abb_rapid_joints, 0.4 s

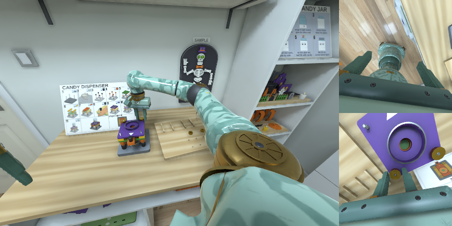R joints 99 62 -81 80 128 -119 -57, 541 -446 124, 0 0 -100, 90 43 0, 31. L joints 140 15 -100 98 161 -105 111, 412 18 285, 0 0 -100, 0 -100 0, 110. Torso joints 262. Base. Head -60 32. Camera 144 -78 479, 43 -73 -53, -86 -51 0
T_ROB_R: MoveAbsJ [99.1,62.2,-81.4,80.0,128.4,-119.3,-57.4], vmax, fine, tool0;
T_ROB_R: g_MoveTo 31.4;
T_ROB_L: MoveAbsJ [140.3,15.1,-100.3,97.9,160.7,-104.8,111.1], vmax, fine, tool0;
T_ROB_L: g_MoveTo 110.0;
Set_torso [262.4];
Set_base [0.0,0.0,0.0];
Set_head [-59.5,31.8];

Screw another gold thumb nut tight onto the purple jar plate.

T_ROB_R: MoveAbsJ [94.8,61.8,-75.1,80.1,127.5,-122.3,-90.2], vmax, fine, tool0;
T_ROB_R: g_MoveTo 16.1;
Set_base [0.1,0.1,0.0];
